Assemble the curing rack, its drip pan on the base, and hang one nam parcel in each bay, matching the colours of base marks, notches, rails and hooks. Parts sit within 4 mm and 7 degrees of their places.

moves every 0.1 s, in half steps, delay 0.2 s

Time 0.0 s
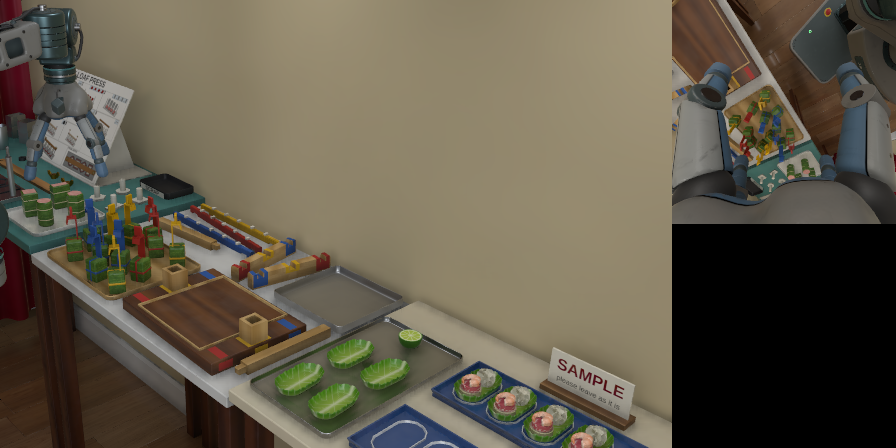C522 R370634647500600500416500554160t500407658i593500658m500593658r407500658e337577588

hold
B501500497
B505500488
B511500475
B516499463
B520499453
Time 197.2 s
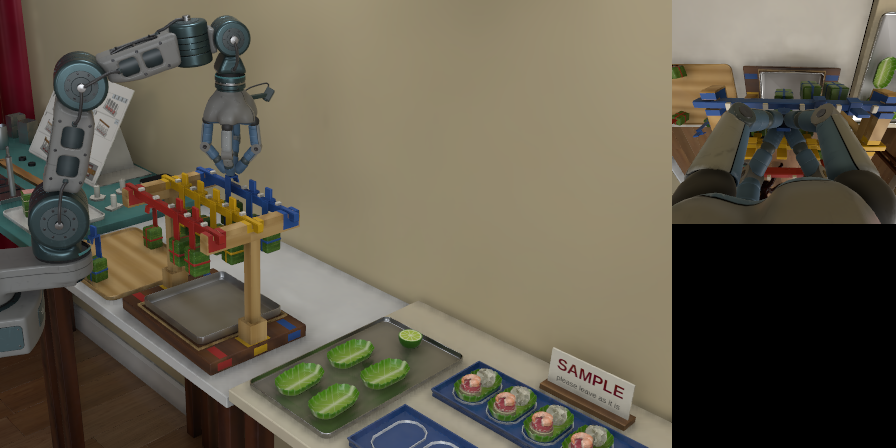C522 R452637654500600500497500400010t500485656i514500656m500514656r486500656e386591633

R498514499t500497500i503500500m500503500r497500500
hold
hold
Ri503500500m500502500r498500500
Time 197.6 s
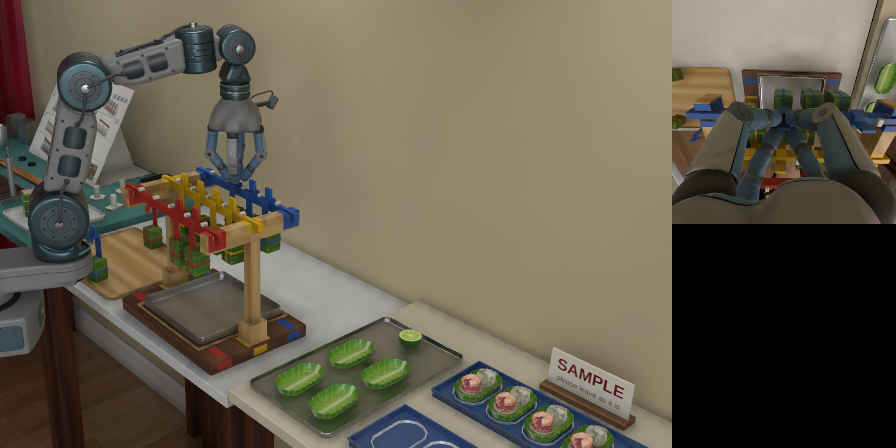C522 R453641655500600500497500400016t500482656i517500657m500517657r483500656e385591633

R500490500t500498500m500503500r497500500
R500470500t500498501i503500501m500503501r497500501
R496448502501500498500t500498501r497500501
R490428512502500494500i502500501
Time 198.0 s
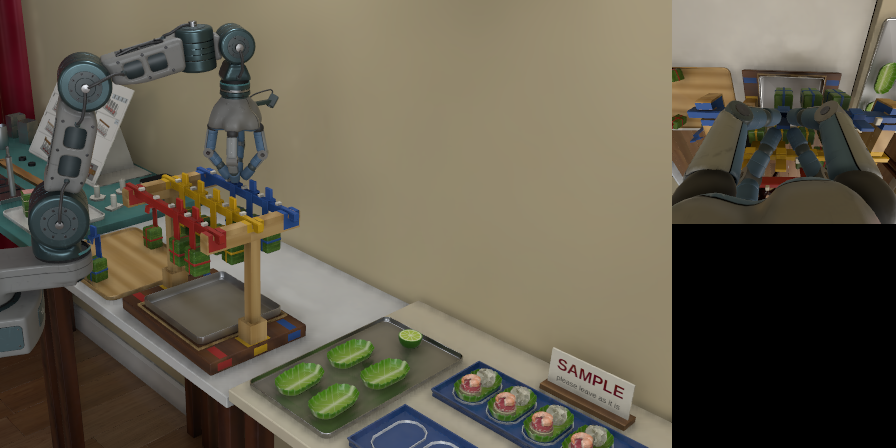C522 R453638655500600500497500400020t500480656i519500657m500520657r481500657e386591634

R475424531504500491500t500499500m500501500
R448440564505498489500t500499500
R427460589507498490500
R417476601507498493500
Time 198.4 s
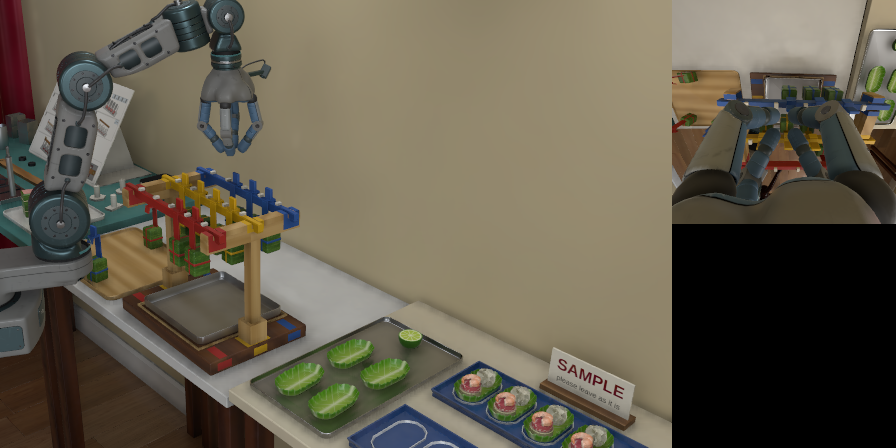C522 R447624662506600503497503400023t500479657i521500657m500521657r479500657e382590636

R417490601508500498500
R419502602508500498500e450496518
R419514602508498498500
R418528599508498498500
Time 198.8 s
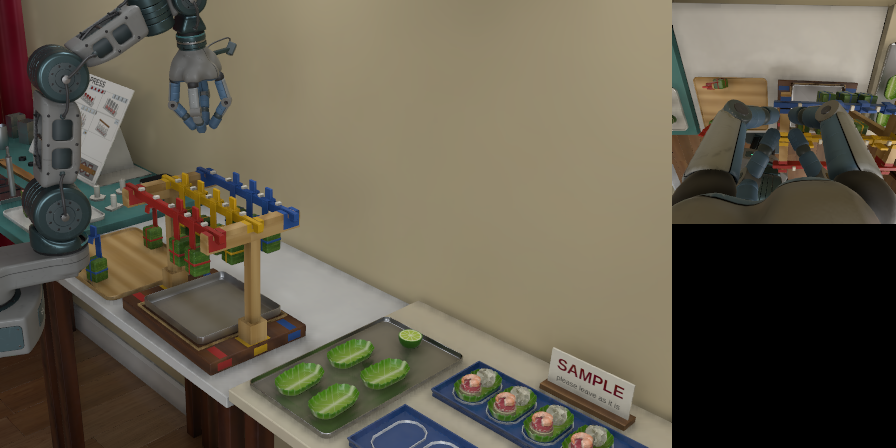C522 R431621680509599508498508400023t500479657i521500658m500521657r479500657e372589640

R422542597
R428558592501500503500
R435574584496498507500
R443590575493498507500e472500551
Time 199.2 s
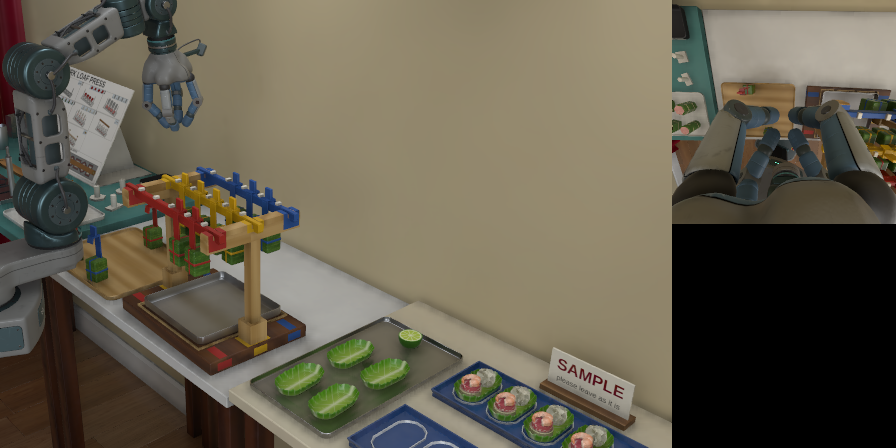C522 R411630703510599511499512401023t500479657i521500658m500521657r479500657e359588645

R449600567490500508500e478502552
R452608559490500508500e496502546
R460612553492498509500e508504543
R463614550493498507500
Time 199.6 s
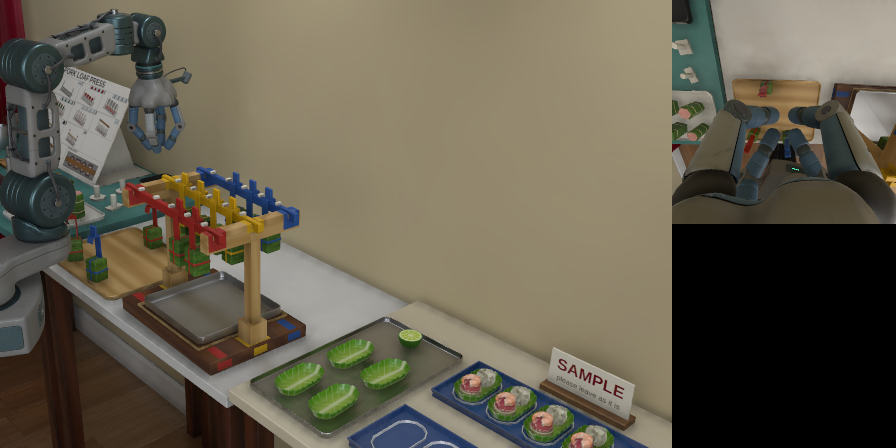C522 R399651718504600504499504400023t500479657i521500658m500521657r479500657e355589656

R468604541494498506500
R480580523
R493552507502500501500
R500524500
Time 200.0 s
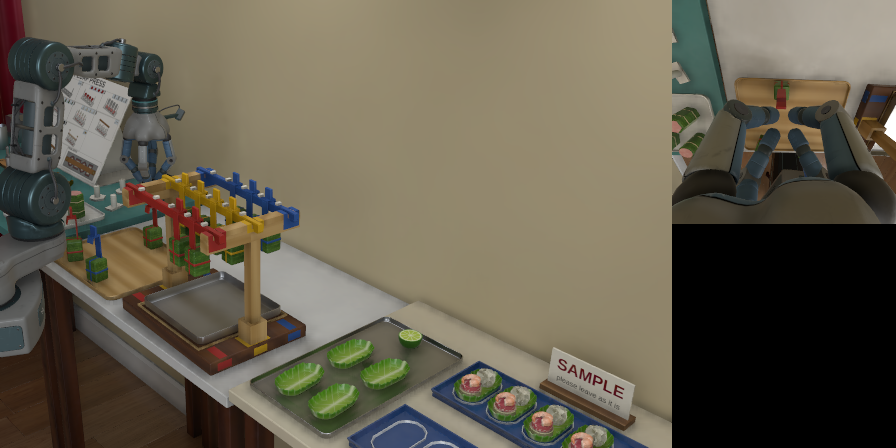C522 R392671725500600499500499400023t500479657i521500658m500521657r479500657e356590664

hold
hold
hold
hold
